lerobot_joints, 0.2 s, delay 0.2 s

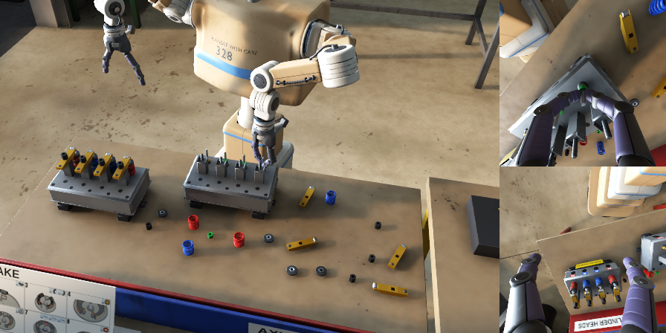R joints 143 43 -116 118 -84 37 68, 323 -307 299, 0 0 -100, 0 100 0, 126, tips 0 -74 146, 0 74 147. L joints 114 25 -116 125 -66 8 73, 311 192 130, 0 0 -100, 41 91 0, 1, tips 0 10 145, 0 -8 143. Torso joints 504. Base. Camera 1304 674 1142, -65 -34 -68, -47 88 1
{"right_j1.pos": 142.9, "right_j2.pos": 42.7, "right_j3.pos": -116.3, "right_j4.pos": 117.8, "right_j5.pos": -83.6, "right_j6.pos": 37.2, "right_j7.pos": 68.3, "right_grip.pos": 100, "right_thumb_x.pos": 0.0, "right_thumb_y.pos": -74.4, "right_thumb_z.pos": 146.1, "right_index_x.pos": 0.0, "right_index_y.pos": 73.7, "right_index_z.pos": 146.7, "left_j1.pos": 113.6, "left_j2.pos": 24.8, "left_j3.pos": -115.6, "left_j4.pos": 124.6, "left_j5.pos": -65.6, "left_j6.pos": 7.9, "left_j7.pos": 72.9, "left_grip.pos": 1, "left_thumb_x.pos": 0.0, "left_thumb_y.pos": 9.7, "left_thumb_z.pos": 144.9, "left_index_x.pos": 0.0, "left_index_y.pos": -8.2, "left_index_z.pos": 142.8, "t1.pos": 504.3, "forward.pos": 0.0, "left.pos": 0.0, "turn_left.pos": 0.0}

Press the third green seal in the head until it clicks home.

{"right_j1.pos": 143.0, "right_j2.pos": 42.6, "right_j3.pos": -116.3, "right_j4.pos": 117.5, "right_j5.pos": -83.8, "right_j6.pos": 37.4, "right_j7.pos": 68.1, "right_grip.pos": 100, "right_thumb_x.pos": 0.0, "right_thumb_y.pos": -74.4, "right_thumb_z.pos": 146.1, "right_index_x.pos": 0.0, "right_index_y.pos": 73.6, "right_index_z.pos": 146.8, "left_j1.pos": 113.9, "left_j2.pos": 24.8, "left_j3.pos": -115.3, "left_j4.pos": 124.6, "left_j5.pos": -65.9, "left_j6.pos": 8.6, "left_j7.pos": 72.9, "left_grip.pos": 0, "left_thumb_x.pos": 0.0, "left_thumb_y.pos": 4.1, "left_thumb_z.pos": 142.8, "left_index_x.pos": 0.0, "left_index_y.pos": -2.3, "left_index_z.pos": 141.2, "t1.pos": 503.3, "forward.pos": 0.1, "left.pos": -0.1, "turn_left.pos": 0.0}
